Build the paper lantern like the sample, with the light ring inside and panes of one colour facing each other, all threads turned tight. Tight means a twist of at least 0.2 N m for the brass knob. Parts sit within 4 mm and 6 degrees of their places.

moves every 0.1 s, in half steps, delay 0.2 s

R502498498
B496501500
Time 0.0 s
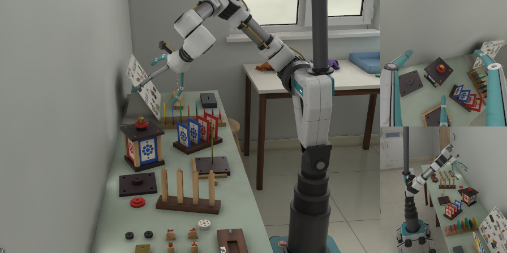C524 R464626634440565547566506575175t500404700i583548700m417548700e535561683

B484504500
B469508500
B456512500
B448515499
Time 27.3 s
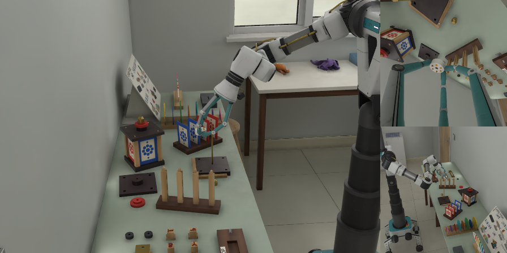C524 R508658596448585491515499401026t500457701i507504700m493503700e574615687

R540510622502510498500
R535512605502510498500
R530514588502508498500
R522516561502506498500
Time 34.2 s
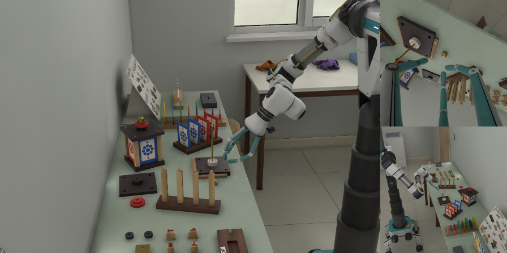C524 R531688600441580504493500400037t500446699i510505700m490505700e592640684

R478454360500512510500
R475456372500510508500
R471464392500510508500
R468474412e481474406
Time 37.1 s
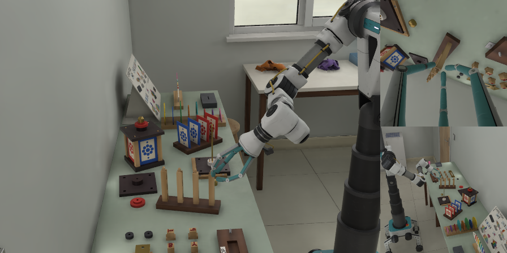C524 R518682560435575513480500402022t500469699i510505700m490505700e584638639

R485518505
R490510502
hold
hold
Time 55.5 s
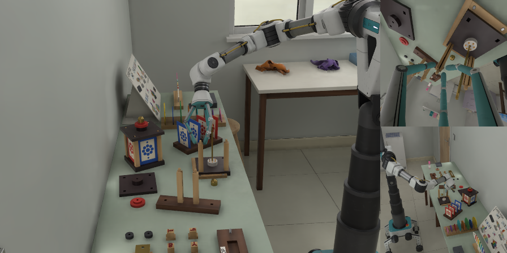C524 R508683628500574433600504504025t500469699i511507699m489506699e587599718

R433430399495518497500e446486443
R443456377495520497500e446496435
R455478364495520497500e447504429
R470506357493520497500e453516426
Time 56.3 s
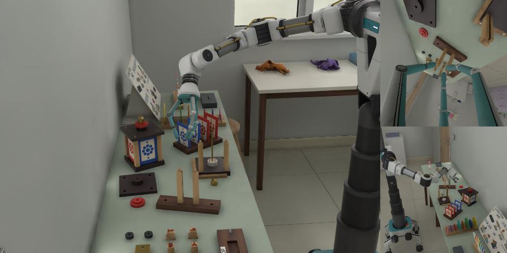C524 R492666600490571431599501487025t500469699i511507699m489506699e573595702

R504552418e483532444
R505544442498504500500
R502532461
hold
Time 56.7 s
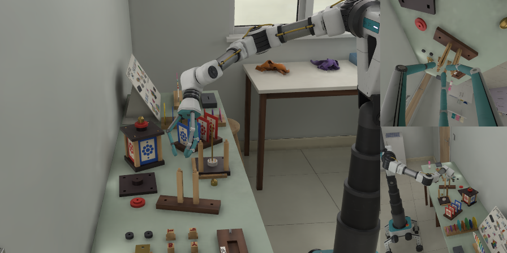C524 R491675583487570430598500481025t500469699i511507699m489506699e569601691

R502510489500502502500
R503502495
hold
hold
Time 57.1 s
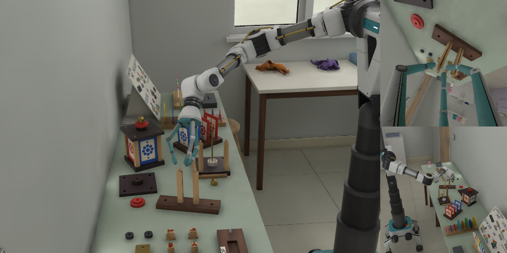C524 R491679578486570430598500480025t500469699i511507699m489506699e568603688

hold
hold
R502506489
R502516479
R500524469
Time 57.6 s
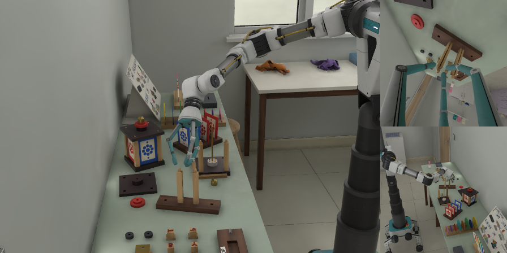C524 R491679578485570430598500480025t500469699i511507699m489506699e568603688

R499528465
R498528468
R496526470
R495522476
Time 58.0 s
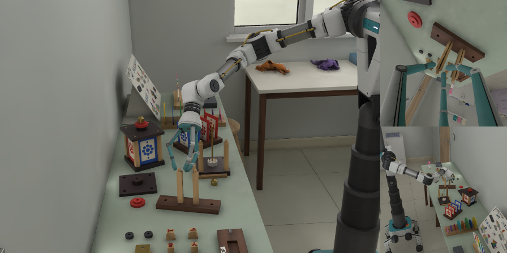C524 R491683575486570430598500480025t500469699i511507699m489506699e568605684

R498516480
R499510486
hold
hold
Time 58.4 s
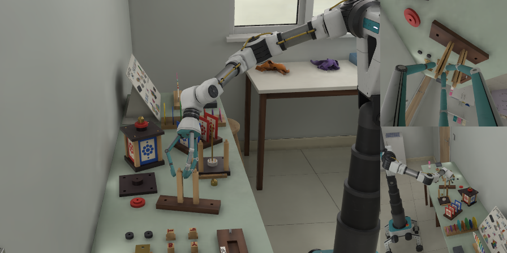C524 R490687571486570430598500480025t500469699i511507699m489506699e567607679

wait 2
Rt500502501i498499501m502499501
hold
Rt500502501m503498500
Rt500503501i496498500m504498500
Ri496498499m504498499
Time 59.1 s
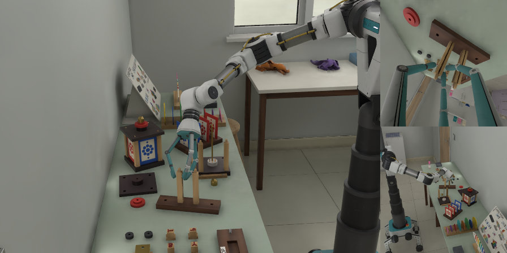C524 R490687570485570430598500480023t500470700i510506700m489506700e567608678

Rt500504500
Rt500505500
hold
Rt500505499i499499500m501499500
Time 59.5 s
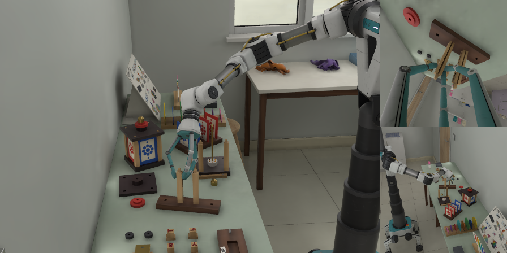C524 R490687570485570430598500480015t500474701i506504700m494504700e567608678

Ri499497500m502497499
Ri499496500m502496499
Rm502495499
Ri499495500m502494499
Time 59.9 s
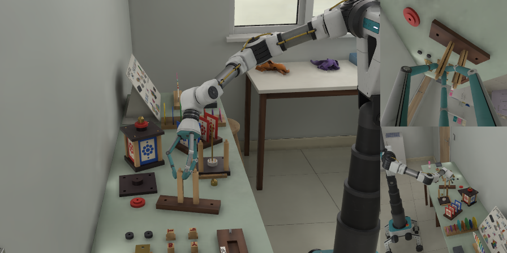C524 R490687570485570430598500480013t500477701i506505700m494505700e567608678

Ri499495499
R502494500
R502482500
R502466500
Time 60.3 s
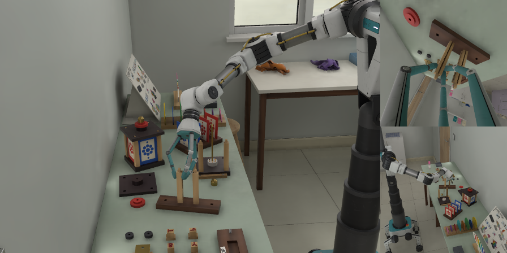C524 R490687570485570430598500480012t500475701i506502700m494502700e567608678

R504452499500506500500e496472521
R507440503500514500500e497462535
R511420514500526500500
R515396526500534500500
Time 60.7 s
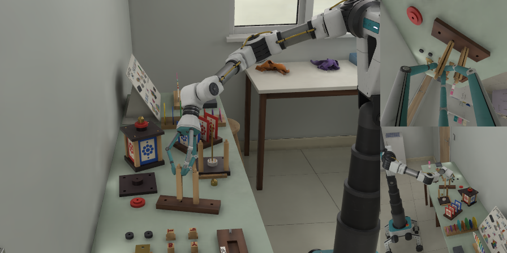C524 R489683570484570430598500478012t500475701i506502700m494502700e567606680

R520376539498538500500
R523364546498538500500
R523360553498536500500
R521360555498534500500
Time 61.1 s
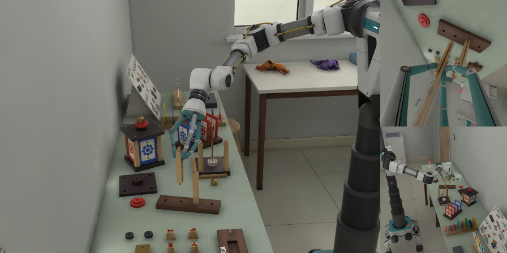C524 R490667575472570434592501462012t500475701i506502700m494502700e568598690

R520362559498532498500
R520364561500530498500
R521366565500530500500
R523368567500530500500e532442561
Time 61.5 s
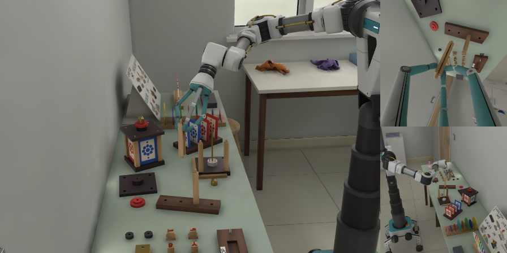C524 R492646585461569440584500445012t500475701i506502700m494502700e572591702

R522368571500530500500
R523370575500530500500
R524374579500532500500
R526380582500534500500
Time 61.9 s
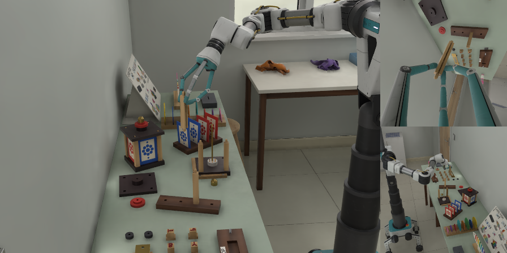C524 R495626596451569447574500432012t500475701i506502700m494502700e577583711

R528386590500536500500
R529396596500538500500
R531418606502542500500
R532448610502546500500
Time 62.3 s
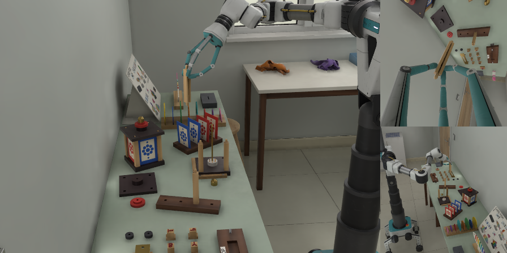C524 R497609608444569455562500422012t500475701i506502700m494502700e583575719

R529496608502548500500e554496546
R528546600500546500500e556516544
R523588583500540500500
R519616564500534500500
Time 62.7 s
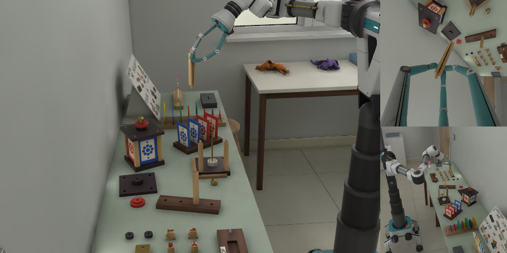C524 R502601629434569472539500408012t500475701i506502700m494502700e590571726

R515632546500528500500
R513640534500522500500
R511644524500518500500
R510646518502516500500e517560505
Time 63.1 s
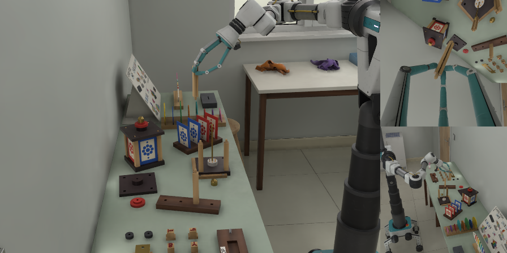C524 R504618640430569484522500402012t500475701i506502700m494502700e596577731

R509648513502514500500e512562498
R508648509500512500500e509560492
R507648507500510500500
R507646505500508500500
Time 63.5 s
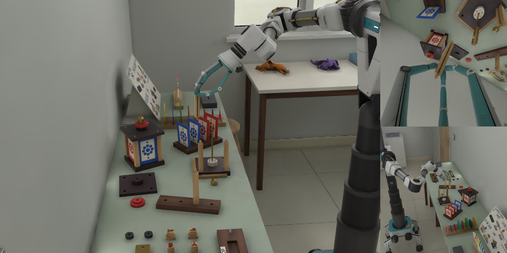C524 R504641644429570491513500401012t500475701i506502700m494502700e598587731

R505642503500508502500
R504632501500506502500
R504616499500506500500
R504594499e503538485
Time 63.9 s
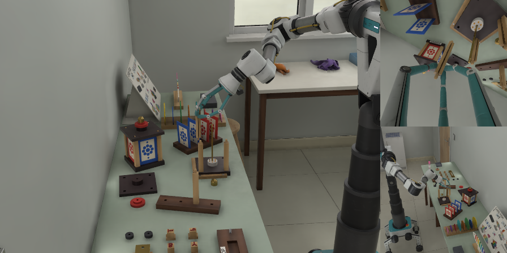C524 R505664645428570494508500400012t500475701i506502700m494502700e599598728

R504570499500504500500e500524490
R504548499e501516494
R504528499
hold
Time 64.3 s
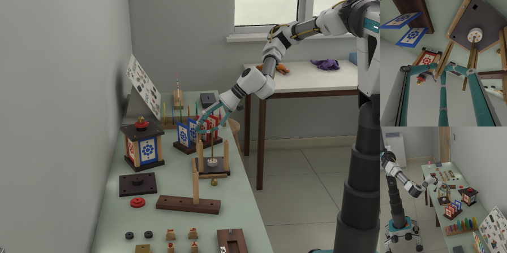C524 R505679646428570496506500400012t500475701i506502700m494502700e599605725

hold
hold
hold
hold
hold
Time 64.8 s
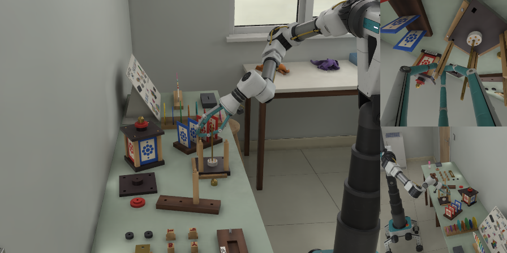C524 R505682646428570496505500400012t500475701i506502700m494502700e599607724

R499504496500502498500
R499512494501502496500
R497518494
R499522496
R502522498
R502520498
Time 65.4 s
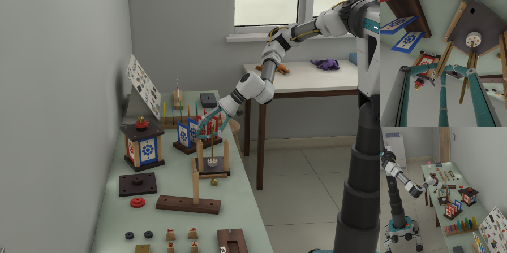C524 R505684645429571497504500400012t500475701i506502700m494502700e598607723

R504512497
hold
hold
R502500500
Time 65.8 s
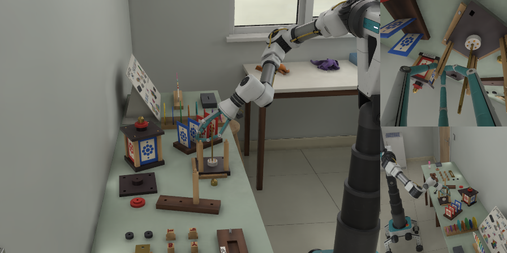C524 R505687645430571497504500400012t500475701i506502700m494502700e598609722

hold
hold
Rt500497499i502501499m498501499
hold
Rt500497499
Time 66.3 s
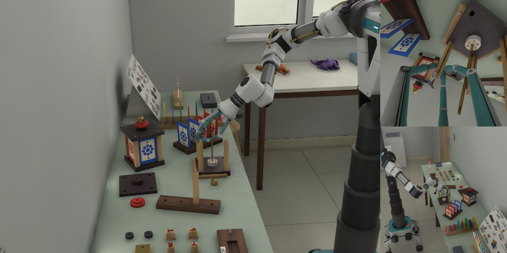C524 R505687645430571497504500400012t500475701i506502700m494502700e598609722

Rt500495500i504502500m496502500
Rt500495500i504503501m496503501
Rt500498500
hold
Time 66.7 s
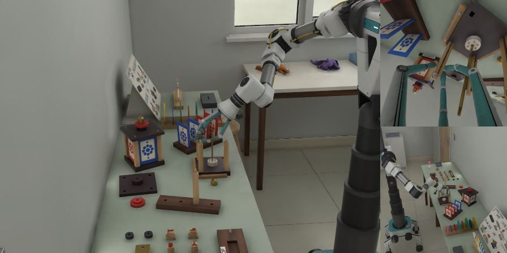C524 R505688645430571497504500400021t500469700i509504699m491504699e598609722

Ri500501500
Rt500501500m500501500
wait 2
R516484497
R530468498
R548442497
R560420496500502500500
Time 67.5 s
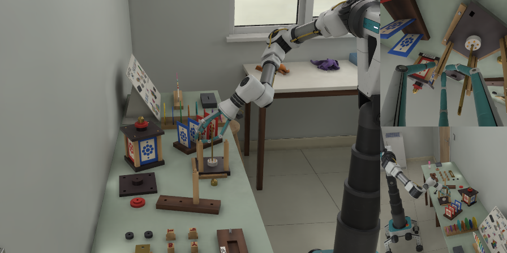C524 R505687645430571497504500400025t500469700i511506700m489506700e598609723

R567396497
R569384490500504498500
R568392464499508496500e486472501
R564416430500514492500
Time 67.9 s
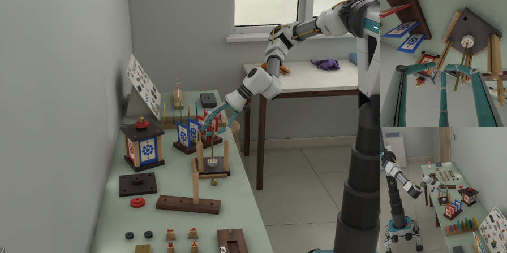C524 R513677645430571497504500400025t500469700i511506700m489506700e601605727

R542456394500516492500
R519490368502516489500
R500512355502516491500
R487522350500514492500e406552351
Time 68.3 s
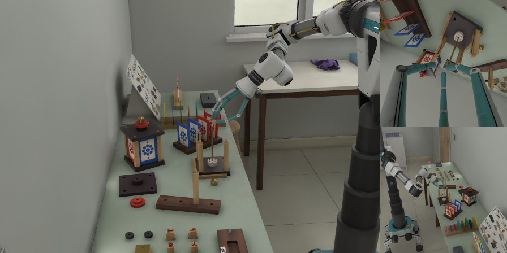C524 R522663637432573501498499400025t500469700i511506700m489506700e596604723

R480526349501514494500e419546349
R475526350499512494500e431534348
R473526350499510494500e444530348
R471524351499508496500e452522348
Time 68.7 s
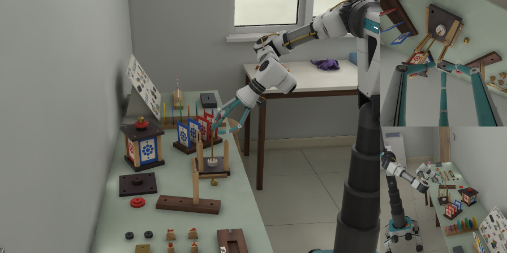C524 R521666615435576506490500400025t500469700i511506700m489506700e580613700

R469524351499508496500
R467522354499508496500
R466520358499508496500
R466520368
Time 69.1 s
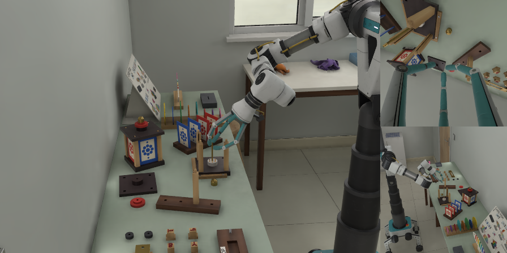C524 R516671593438578510485500401025t500469700i511506700m489506700e571617675

R469518386498504498500
R474518407498504498500
R479516433
R483514456
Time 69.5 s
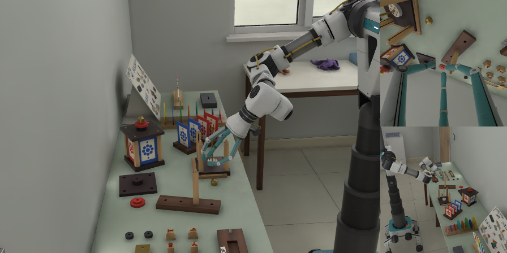C524 R510675572440579512481501402025t500469700i511506700m489506700e568619653

R491510477
hold
hold
hold
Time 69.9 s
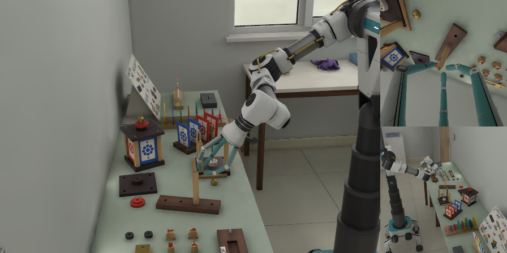C524 R507677563441580512479500402025t500469700i511506700m489506700e569619644

R502498498
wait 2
R493508497500498500500e496494499
R485518499
R480528500500496500500
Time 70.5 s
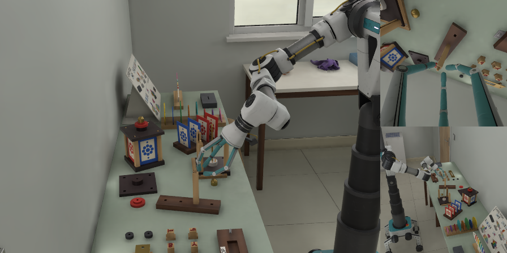C524 R507678563441580512480500402025t500469700i511506700m489506700e569619644

R476534503
R476534505500496500500
R479530506
R482524503
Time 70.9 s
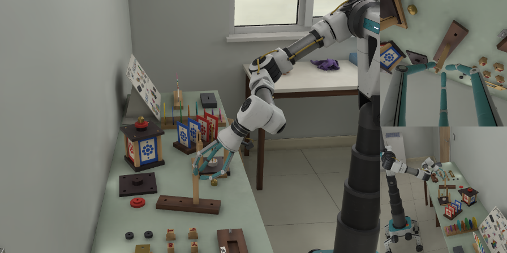C524 R504682563441580511481500402025t500469700i511506700m489506700e569619644

R486520503
hold
hold
hold
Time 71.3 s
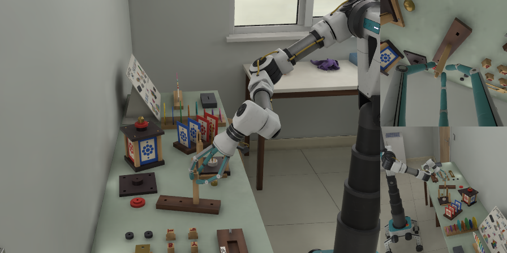C524 R501686564441580511482500402025t500469700i511506700m489506700e569620644

hold
Rt500504500i497498500m503498500
R502498500t500503501
Rt500503501i497498500m503498500
Rt500503501i497498500m503498500
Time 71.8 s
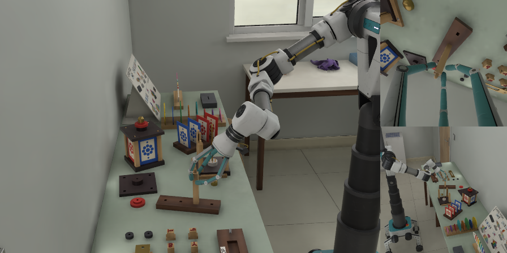C524 R500687564441580510482500402021t500471700i510505700m490506700e570620644

Rt500505500
Rt500505500
Rt500506499
Rt500506498i498499499m502498499
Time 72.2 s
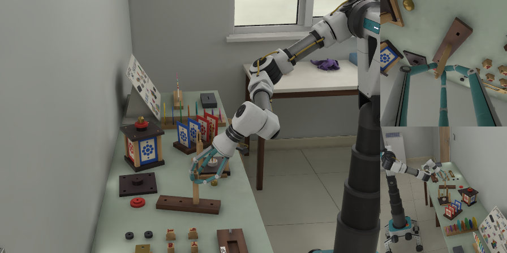C524 R500687564441580510482500402014t500475701i506504700m493504700e570620644

Ri497498499m503497499
Rt500505499i497497498m503496498
Ri497495498m503495498
Rm503494498
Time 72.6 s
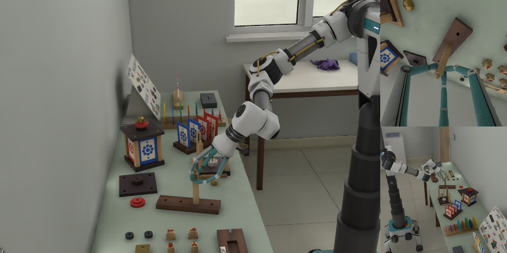C524 R500687564441580510482500402012t500477700i506505700m494505700e570620644

Ri498495499
hold
R502496498
R502482498
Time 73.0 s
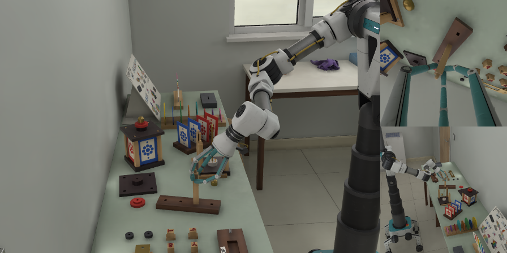C524 R500687564441580510482500402012t500476701i506503699m494503700e570620644

R502466498
R504444501500492500500
R507428507500484500500
R516406521502472500500e475456572
